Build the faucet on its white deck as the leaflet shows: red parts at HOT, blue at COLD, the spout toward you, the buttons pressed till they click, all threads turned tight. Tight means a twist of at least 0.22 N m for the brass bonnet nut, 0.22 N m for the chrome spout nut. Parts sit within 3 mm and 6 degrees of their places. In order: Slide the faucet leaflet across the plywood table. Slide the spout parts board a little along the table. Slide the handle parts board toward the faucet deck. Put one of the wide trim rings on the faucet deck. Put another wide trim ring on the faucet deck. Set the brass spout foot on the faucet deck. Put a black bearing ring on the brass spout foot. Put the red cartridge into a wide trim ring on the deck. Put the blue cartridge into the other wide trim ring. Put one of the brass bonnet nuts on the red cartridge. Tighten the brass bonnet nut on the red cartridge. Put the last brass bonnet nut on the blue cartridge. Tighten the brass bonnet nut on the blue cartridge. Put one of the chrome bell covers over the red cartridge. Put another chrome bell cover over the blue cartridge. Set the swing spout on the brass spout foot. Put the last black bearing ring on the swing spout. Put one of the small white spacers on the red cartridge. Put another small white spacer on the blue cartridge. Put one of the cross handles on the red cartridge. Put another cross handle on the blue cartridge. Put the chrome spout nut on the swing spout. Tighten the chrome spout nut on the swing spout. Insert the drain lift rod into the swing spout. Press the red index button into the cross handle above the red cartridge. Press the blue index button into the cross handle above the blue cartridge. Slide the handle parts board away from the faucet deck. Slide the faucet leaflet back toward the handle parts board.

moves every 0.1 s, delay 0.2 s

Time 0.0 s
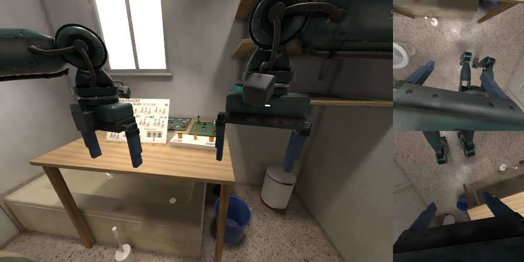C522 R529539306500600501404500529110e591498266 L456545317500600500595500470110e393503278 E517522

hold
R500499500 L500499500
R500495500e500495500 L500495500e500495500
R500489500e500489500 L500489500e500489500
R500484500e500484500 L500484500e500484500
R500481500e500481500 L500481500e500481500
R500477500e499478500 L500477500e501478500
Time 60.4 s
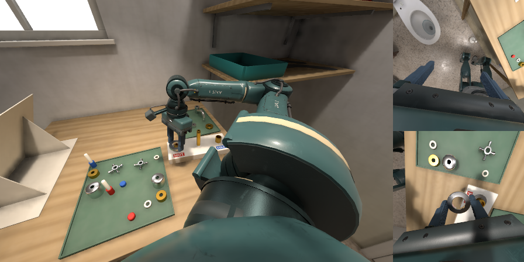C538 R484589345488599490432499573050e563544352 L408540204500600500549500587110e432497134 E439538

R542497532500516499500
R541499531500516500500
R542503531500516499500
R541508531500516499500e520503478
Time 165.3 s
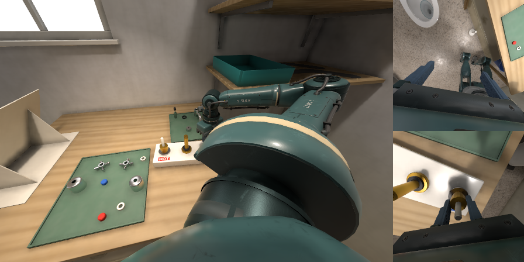C538 R516607364499600500583500556035e584536335 L408540204500600500549500587110e431498134 E439538

R500500500500555500500e500502500
R500500500500555500500
R500500500500555500500
R500500500500555500500e500500500
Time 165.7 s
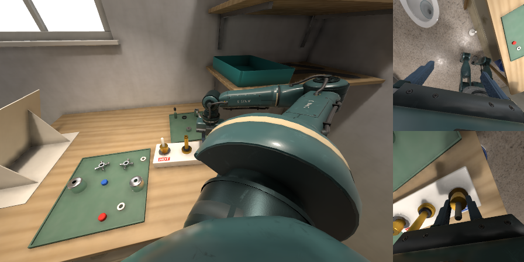C538 R516608364499600500597501478035e584537335 L408541204500600500549500587110e431498134 E439538

R500500500500555500500
R500500500500555500500e500502500
R500500500500555500500
R500500500500543500500
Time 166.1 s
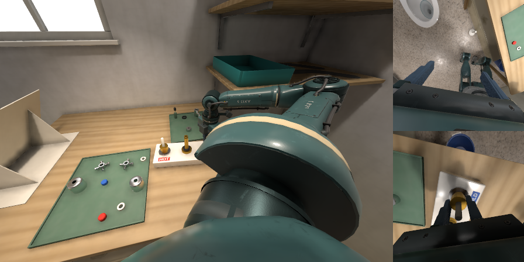C538 R516607364499600501550501413035e584537335 L408541204500600500549500587110e431498134 E439538

R500500500500521500500
hold
hold
R500500499500500500510
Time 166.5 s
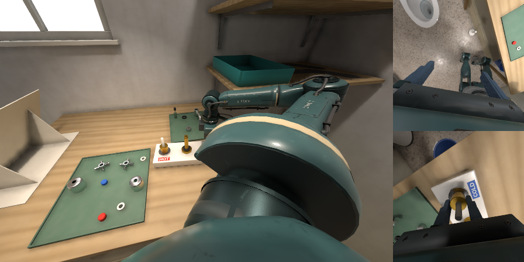C538 R516607364499600501493501400035e584537335 L408541204500600500549500587110e431498134 E439538

hold
hold
hold
R500500501500496500500
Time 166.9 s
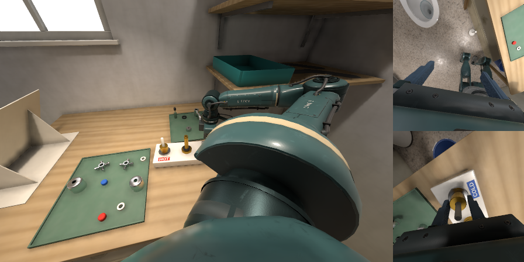C538 R516607364499600500492500400045e584537335 L408541204500600500549500587110e431498134 E439538

R500500501500477500500e500502500
R500500500500457500500
R500500499500447500500
R500500500500445500500e499501501
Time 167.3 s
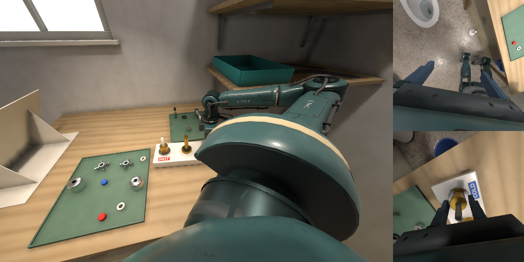C538 R516607364499600501507501400045e584537335 L408541204500600500549500587110e431498134 E439538

R500500500500445500500
R500500500500445500500
R500500500500445500500e500500500
R500500500500445500500
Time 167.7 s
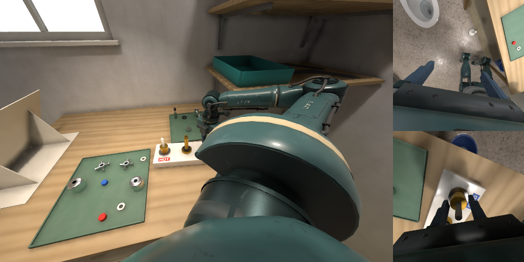C538 R516608364499600500577501436045e584538335 L408541204500600500549500587110e431498134 E439538

R501500500500446500500
R500500500500446500500e500501500
R500500500500445500500
R500500500500445500500
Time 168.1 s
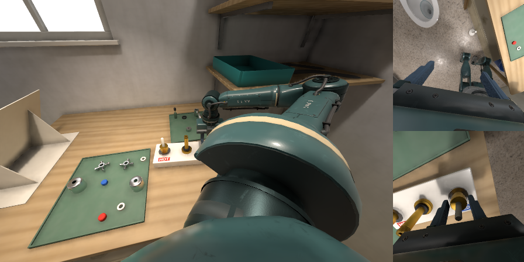C538 R516608364499600500599500512045e584537335 L408541204500600500549500587110e431498134 E439538

R500500500500445500500e500501500
R500500500500445500500
R500500500500445500500
R500500500500445500500e500499500
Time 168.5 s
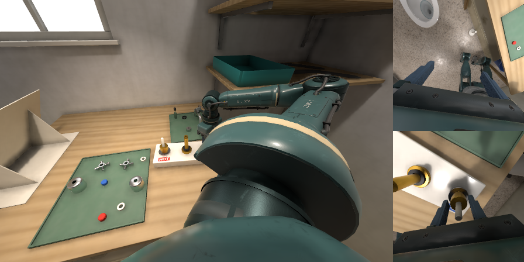C538 R516608364500600500558500581045e584537335 L408541204500600500549500587110e431498134 E439538

R500500500500445500500
R500500501500445500500e500502500
R500500500500445500500
R500500500500445500500
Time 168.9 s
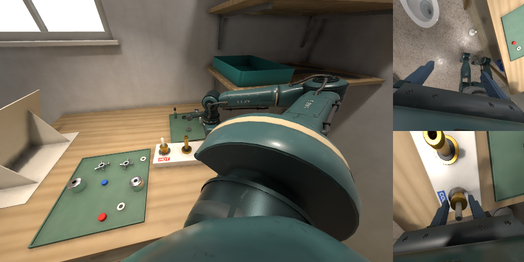C538 R516608364500600501479499598045e584537335 L408541204500600500549500587110e431498134 E439538

R500500500499445500500e499500501
R500500500499446500500
R500500500500446500500
R500500500500445500500e500501500
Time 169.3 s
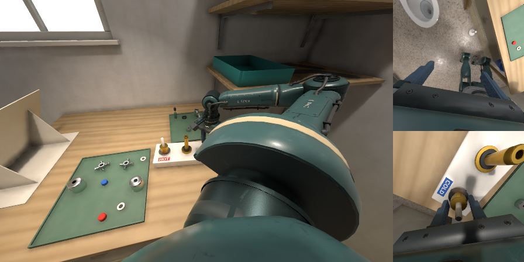C538 R516608364499600500414499551045e584537335 L408541204500600500549500587110e431498134 E439538

R500499500500445500500
R500500500500445500500
R500500500500445500500e500499500
R500500500500449500500
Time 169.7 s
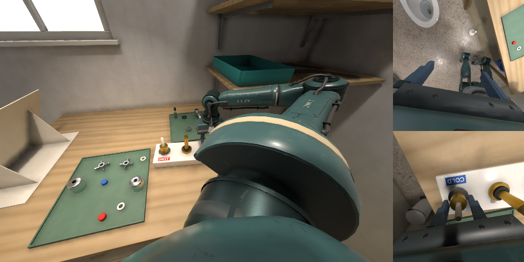C538 R516607364499600500404499472045e584536335 L408541204500600500549500587110e431498134 E439538

R500500500500468500500
R500500500500488500500
hold
hold
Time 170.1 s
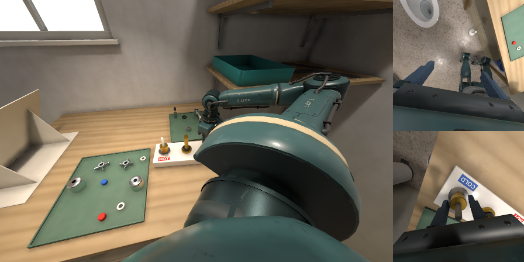C538 R516607364499600500443500418045e584535335 L408540204500600500549500587110e431498134 E439538

R500500500500501500460
R500500500500500500460
R500500500500500500460
R500500500500500500490
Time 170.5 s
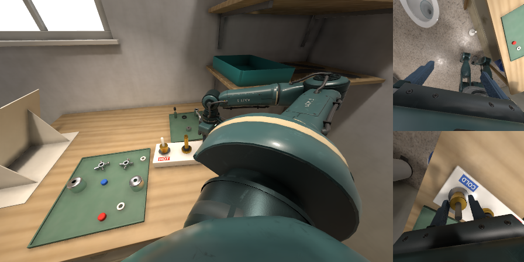C538 R516607364499600500445500417042e584535335 L408540204500600500549500587110e431498134 E439538

R500500500500504500490
R500500500500523500490e499503501
R500500500500543500500
R500500500500553500500
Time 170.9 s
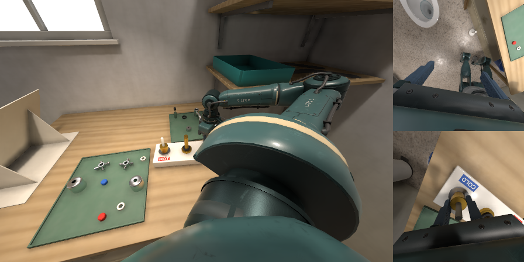C538 R516607364499600500443500418036e584535335 L408540204500600500549500587110e431498134 E439538

R500500500500555500500e501502499
R500500500500555500500
R500500500500555500500
R500500500500555500500e500500500
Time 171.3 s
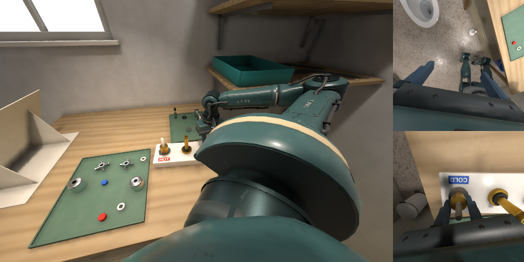C538 R516607364499600500403499476036e584536335 L408541204500600500549500587110e431498134 E439538

R500500500500555500500
R500500500500555500500
R500500500500555500500e500501500
R500500500500555500500
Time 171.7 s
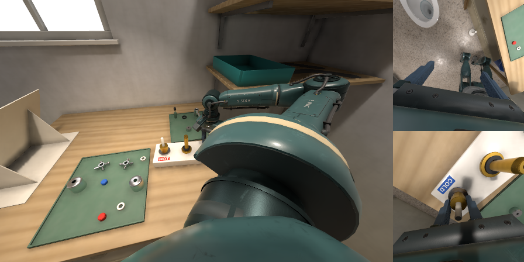C538 R516607364499600500417499555036e584536335 L408540204500600500549500587110e431498134 E439538

R500500500500555500500e500501500
R500500500500555500500
R500500500500555500500e500501500
R500500500500555500500
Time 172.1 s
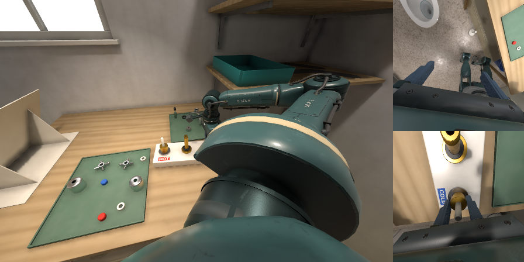C538 R516607364499600500484499599036e584536335 L408540204500600500549500587110e431498134 E439538

R500500500500555500500e499502501
R500500500500555500500
R500500500500555500500
R500500500500555500500e500502500
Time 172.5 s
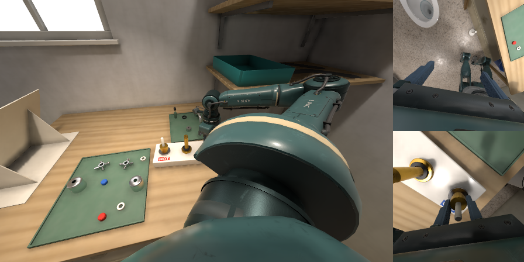C538 R516608364499600501562500579036e584537335 L408541204500600500549500587110e431498134 E439538

R500500499500555500500
R500500499500555500500
R500500499500555500500e500502500
R500500500500555500500
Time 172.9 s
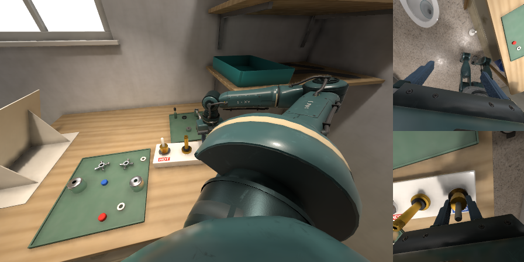C538 R516608364499600501600501508036e584537335 L408541204500600500549500587110e431498134 E439538

R500500499500555500500
R500500500500555500500
R500500500500555500500e500502500
R500500500500555500500
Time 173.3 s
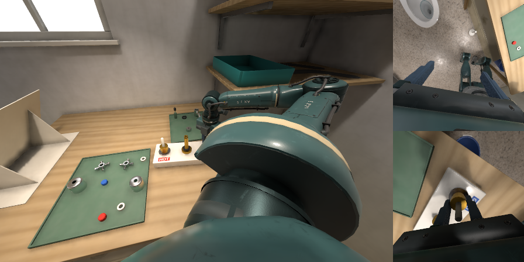C538 R516608364500600500574501432036e584537335 L408541204500600500549500587110e431498134 E439538

R500500499500552500500
R500500499500533500500
hold
hold
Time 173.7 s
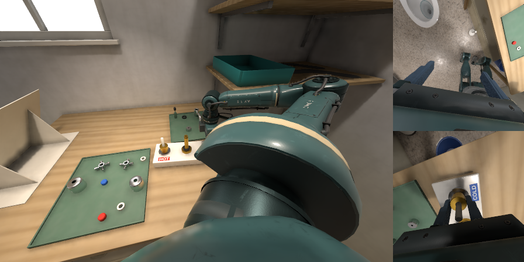C538 R516608364500600500502500400036e584537335 L408541204500600500549500587110e431498134 E439538

hold
R500500500500500500510
R500500500500500500509
R500500500
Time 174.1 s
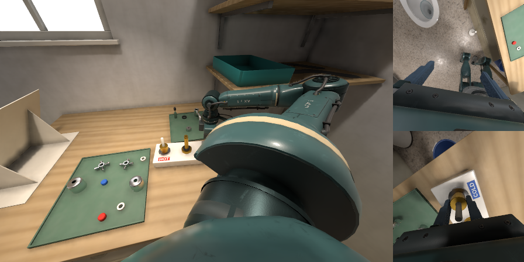C538 R516608364500600500491500400036e584537335 L408541204500600500549500587110e431498134 E439538

hold
R500500500500487500500e502503499
R500500500500466500500
R500500500500452500500
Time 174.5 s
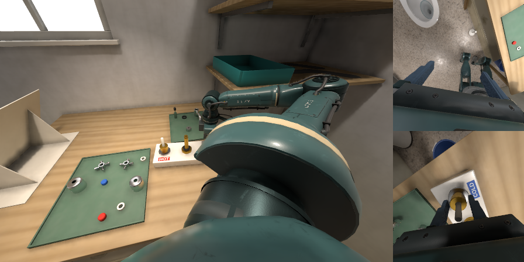C538 R516608364500600500491500400046e584537335 L408541204500600500549500587110e431498134 E439538

R499500500500448500500e499501501
R500500500500447500500
R500500500500447500500
R500500500500447500500e500500500
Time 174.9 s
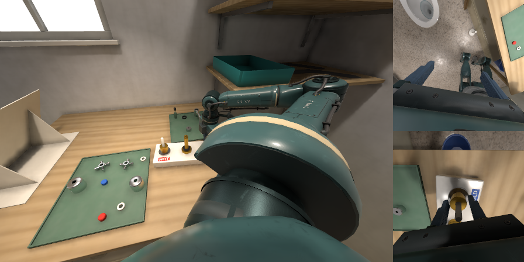C538 R516608364500600500551500414045e584537335 L408541204500600500549500587110e431498134 E439538

R500500500500447500500
R500500500500447500500
R500500500500447500500e500501500
R500500500500447500500
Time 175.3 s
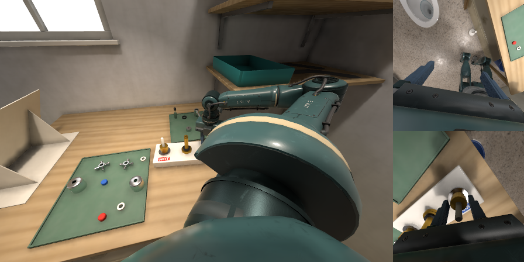C538 R516608364500600500597500477045e584537335 L408541204500600500549500587110e431498134 E439538

R500500500500447500500
R500500500500447500500
R500500500500447500500e500502500
R500500500500447500500
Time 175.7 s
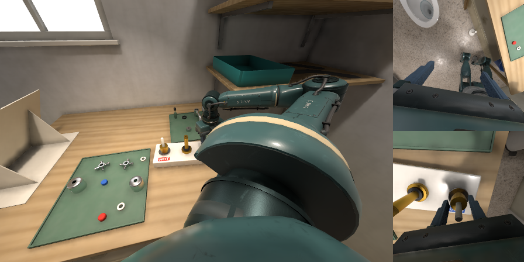C538 R516608364500600501584500554045e584537335 L408541204500600500549500587110e431498134 E439538

R500500500500447500500
R500500500500447500500e501500499
R500500500500447500500
R500500500500447500500
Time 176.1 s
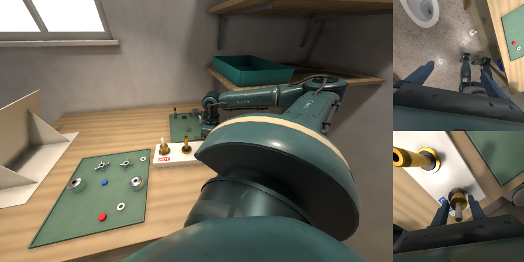C538 R516608364499600501521499598045e584537335 L408541204500600500549500587110e431498134 E439538

R500500500500447500500e500500500
R500500500500447499500
R500500500500447499500
R500500500499447500500e499501501
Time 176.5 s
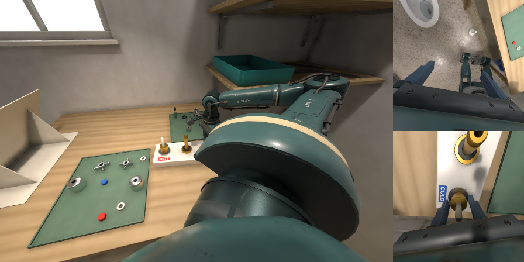C538 R516608364499600501444499583045e584536335 L408540204500600500549500587110e431498134 E439538

R500500500499447500500
R500500500500447500500
R500500500500447500500e500500500
R500500500500447500500
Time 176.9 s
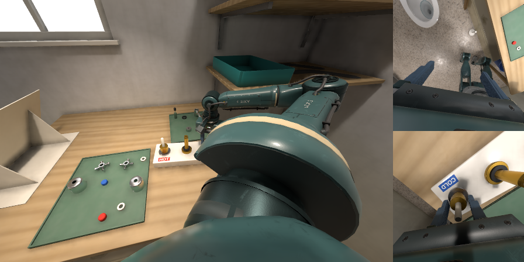C538 R516608364500600500402499518045e584537335 L408541204500600500549500587110e431498134 E439538

R500500500500447500500
R500500500500459500500e500501500
R500500500500480500500
hold
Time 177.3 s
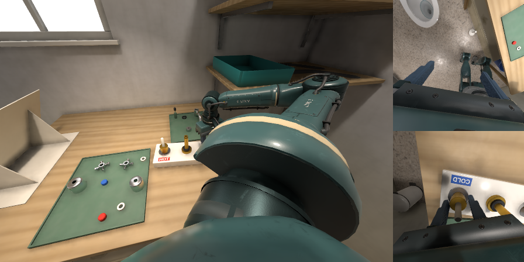C538 R516608364499600501418500442045e583536335 L408541204500600500549500587110e431498134 E439538

hold
R500500500500501500460
R500500500500500500460
R500500500500500500460
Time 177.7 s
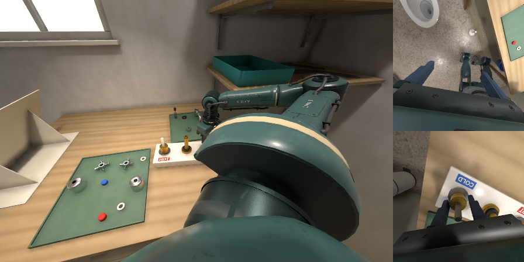C538 R516608364499600501430500429045e584537335 L408541204500600500549500587110e431498134 E439538

R500500499500500500490
R500500499500504500490
R500500499500522500490
R500500500500542500500
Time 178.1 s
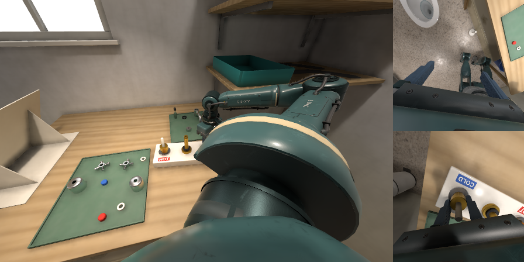C538 R516608364499600501430500429036e584536335 L408541204500600500549500587110e431498134 E439538

R500500500500552500500e500501500
R500500500500553500500
R500500500500553500500
R500500500500553500500e502502499
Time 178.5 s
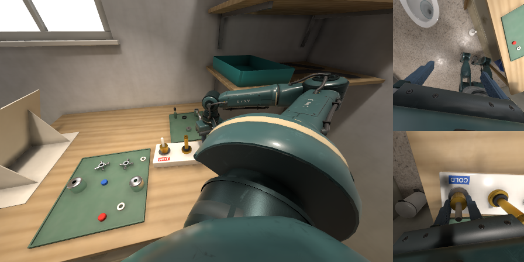C538 R516608364500600501404500474035e584536335 L408541204500600500549500587110e431498134 E439538

R500500500500553500500
R500500500500553500500
R500500500500553500500e500501500
R500500500500553500500
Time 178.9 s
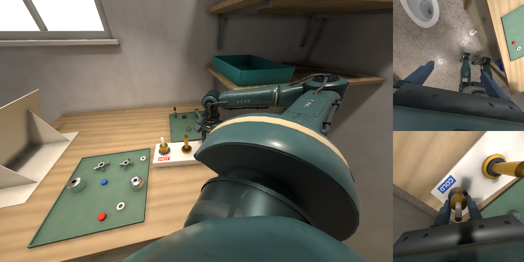C538 R516608364500600500414500550035e584536335 L408540204500600500549500587110e431498134 E439538

R500500500500553500500
R500500500500553500500e502501499
R500500500500553500500
R500500500500554500500
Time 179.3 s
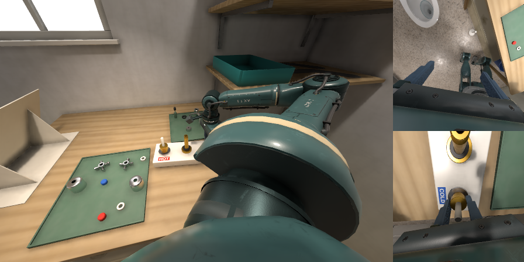C538 R516608364500600500475500597035e584536335 L408540204500600500549500587110e431498134 E439538

R500500500500554500500e500501500
R500500500500553500500
R500500500500553500500
R500500500500553500500e500501500
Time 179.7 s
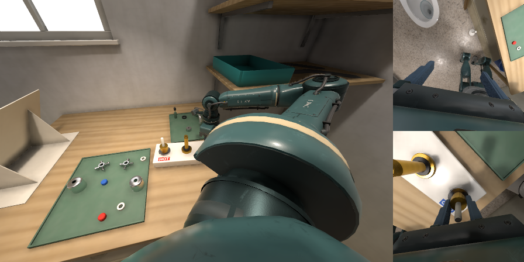C538 R516608364499600500553500585035e584537335 L408541204500600500549500587110e431498134 E439538

R500500500500553500500
R500500500500553499500
R500500500500553499500e501502500
R500500500500553500500
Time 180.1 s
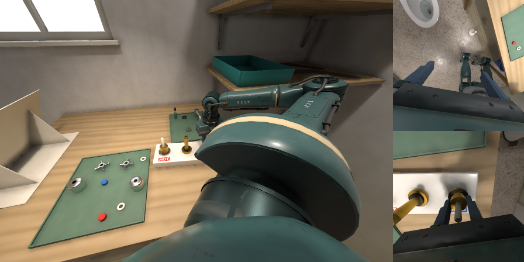C538 R516608364499600500598501522035e584537335 L408541204500600500549500587110e431498134 E439538

R500500500500553500500
R500500500500553499500e500501501
R500500500500553499500
R500500500500553500500
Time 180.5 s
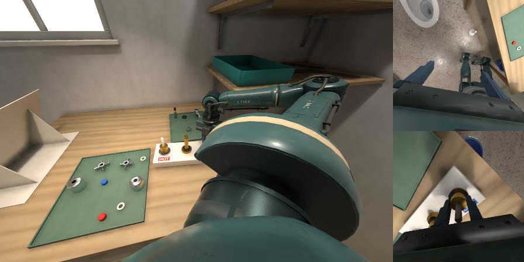C538 R516608364499600500584501446035e584537335 L408541204500600500549500587110e431498134 E439538

R500500500500554500500
R500500500500552500490e500503500
R500500500500534500490
R500500500500514500490
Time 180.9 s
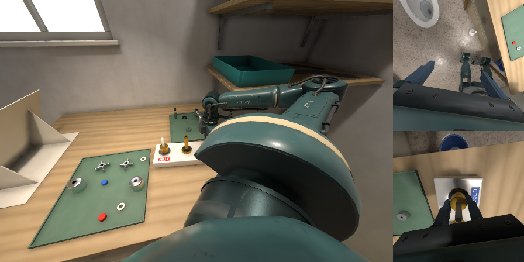C538 R516609364500600500522500402037e584537335 L408541204500600500549500587110e431498134 E439538

hold
hold
hold
hold
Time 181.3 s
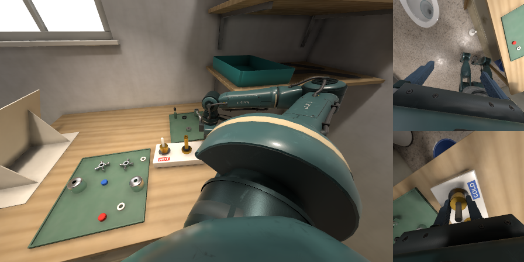C538 R516608364500600500493500400036e584538335 L408541204500600500549500587110e431498134 E439538

hold
hold
R500500499500501500510
R500500499500501500509
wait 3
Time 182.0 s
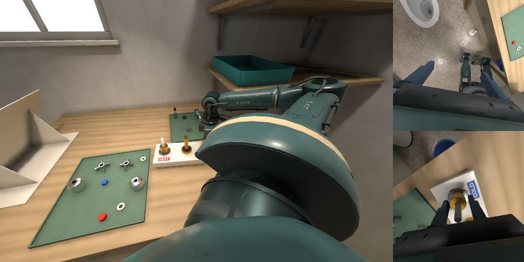C538 R516608364500600500492500400045e584538335 L408541204500600500549500587110e431498134 E439538

hold
R500500500500478500500
R500500501500455500500
R500500500500447500500e500499500
R500500500500447500500
R500500500500447500500e500502500
